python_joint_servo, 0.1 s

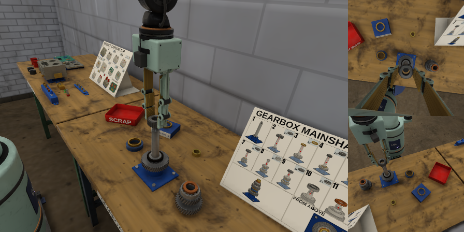R joints 20 17 133 0 30 -20, 510 -174 245, 0 0 -100, 0 -100 0, 53. Torso joints 153. Camera 168 -640 578, 58 65 -50, 76 -64 5
arm.servo_j([0.348, 0.301, 2.318, -0.003, 0.518, -0.347])
arm.gripper.move(0.053)
torso.move(0.153)

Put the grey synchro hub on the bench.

arm.servo_j([0.371, 0.288, 2.253, -0.002, 0.600, -0.371])
arm.gripper.move(0.044)
